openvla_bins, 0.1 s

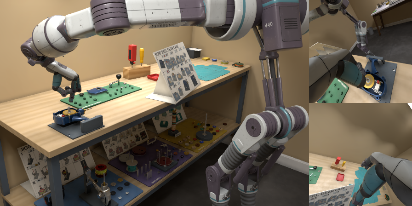R 165 -631 1653, -3 93 37, -43 -35 83, 119, tips 21 -14 152, 30 130 154, 6 130 155. L -379 -22 1281, -1 93 38, -98 6 -17, 0, tips 44 -69 106, 25 -67 156, 8 -56 104. Base. Camera 584, 3 -93 -37

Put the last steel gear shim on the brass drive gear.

128 128 128 128 128 128 255 128 128 128 128 128 128 128 128 128 128 128 128 128 128 128 0 128 128 128 128 128 128 128 128 125 128 128 128
